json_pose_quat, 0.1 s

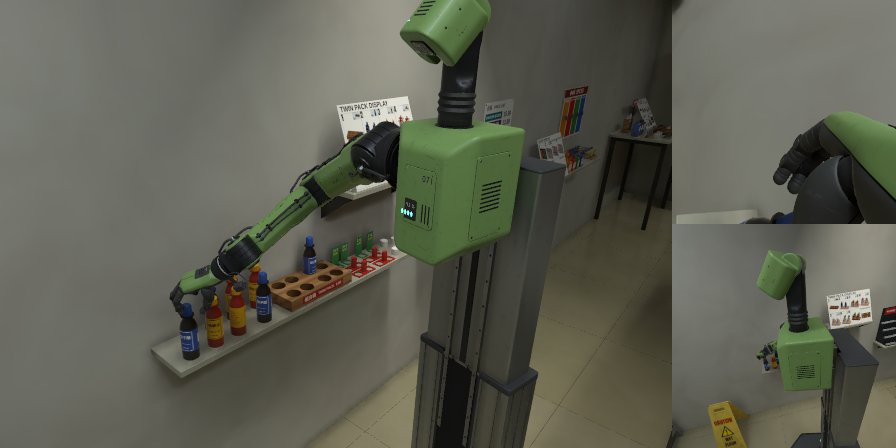R 381 -520 180, 3 -34 -94, 88 -43 19, 37, tips 15 22 124, 23 74 125, 6 75 125, -10 41 65. Base. Camera 757 583 844, -56 -74 -36, -80 60 2
{"arm": {"position": [0.381, -0.520, 0.180], "rotation": [0.156, 0.843, 0.509, -0.075], "gripper": 0.037, "thumb": [0.015, 0.022, 0.124], "index": [0.023, 0.074, 0.125], "middle": [0.006, 0.075, 0.125], "ring": [-0.010, 0.041, 0.065]}, "base": [0.000, 0.000, 0.000]}

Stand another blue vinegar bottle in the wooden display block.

{"arm": {"position": [0.379, -0.542, 0.187], "rotation": [0.157, 0.885, 0.431, -0.078], "gripper": 0.041, "thumb": [0.015, 0.018, 0.124], "index": [0.023, 0.075, 0.125], "middle": [0.006, 0.076, 0.125], "ring": [-0.010, 0.040, 0.066]}}
